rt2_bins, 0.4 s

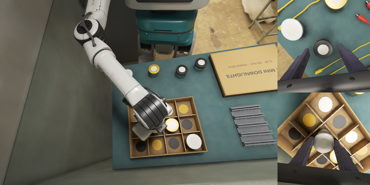R 556 31 887, -1 0 -100, -84 54 0, 56. L 79 748 872, 0 0 -100, 99 -13 0, 80. Base. Camera 619 59 1425, -33 -21 -92, -21 97 -14

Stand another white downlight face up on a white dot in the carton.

0 128 128 109 128 128 128 113 127 127 117 128 128 128 162 128 128 128
